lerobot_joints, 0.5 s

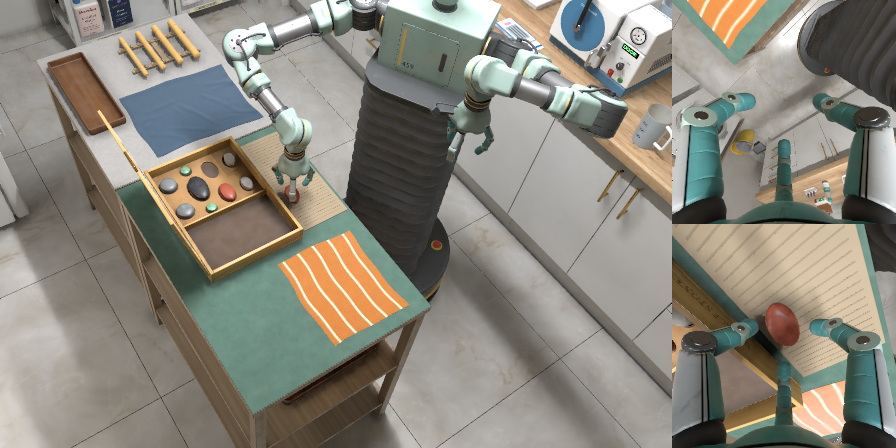R joints 74 49 -106 114 -136 82 143, 406 -239 56, 0 0 -100, 9 100 0, 66, tips 0 -41 146, 35 21 146, -35 21 146. L joints 118 46 -87 125 -102 120 -90, 358 193 422, 0 0 -100, -64 -77 0, 73, tips 0 45 146, 39 -22 146, -39 -22 146. Torso joints 496. Base. Camera 1543 291 1604, -56 -19 -81, -42 90 9
{"right_j1.pos": 74.5, "right_j2.pos": 48.8, "right_j3.pos": -106.3, "right_j4.pos": 114.0, "right_j5.pos": -135.7, "right_j6.pos": 81.9, "right_j7.pos": 142.5, "right_grip.pos": 47, "right_thumb_x.pos": 0.0, "right_thumb_y.pos": -41.2, "right_thumb_z.pos": 146.3, "right_index_x.pos": 35.5, "right_index_y.pos": 20.7, "right_index_z.pos": 146.4, "right_middle_x.pos": -35.5, "right_middle_y.pos": 20.6, "right_middle_z.pos": 146.4, "left_j1.pos": 117.8, "left_j2.pos": 46.1, "left_j3.pos": -87.4, "left_j4.pos": 124.6, "left_j5.pos": -102.3, "left_j6.pos": 120.2, "left_j7.pos": -89.8, "left_grip.pos": 51, "left_thumb_x.pos": 0.0, "left_thumb_y.pos": 44.7, "left_thumb_z.pos": 146.5, "left_index_x.pos": 38.7, "left_index_y.pos": -22.0, "left_index_z.pos": 146.1, "left_middle_x.pos": -38.7, "left_middle_y.pos": -22.0, "left_middle_z.pos": 146.1, "t1.pos": 495.9, "forward.pos": 0.0, "left.pos": 0.0, "turn_left.pos": 0.0}

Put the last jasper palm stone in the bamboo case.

{"right_j1.pos": 71.5, "right_j2.pos": 47.6, "right_j3.pos": -106.8, "right_j4.pos": 110.8, "right_j5.pos": -137.1, "right_j6.pos": 79.8, "right_j7.pos": 142.0, "right_grip.pos": 47, "right_thumb_x.pos": 0.0, "right_thumb_y.pos": -42.2, "right_thumb_z.pos": 146.6, "right_index_x.pos": 36.3, "right_index_y.pos": 20.2, "right_index_z.pos": 146.6, "right_middle_x.pos": -35.8, "right_middle_y.pos": 20.9, "right_middle_z.pos": 146.4, "left_j1.pos": 117.8, "left_j2.pos": 46.1, "left_j3.pos": -87.4, "left_j4.pos": 124.6, "left_j5.pos": -102.3, "left_j6.pos": 120.2, "left_j7.pos": -89.8, "left_grip.pos": 52, "left_thumb_x.pos": 0.0, "left_thumb_y.pos": 45.0, "left_thumb_z.pos": 146.5, "left_index_x.pos": 39.1, "left_index_y.pos": -22.1, "left_index_z.pos": 146.1, "left_middle_x.pos": -39.1, "left_middle_y.pos": -22.1, "left_middle_z.pos": 146.1, "t1.pos": 495.9, "forward.pos": 0.1, "left.pos": -0.1, "turn_left.pos": 0.0}
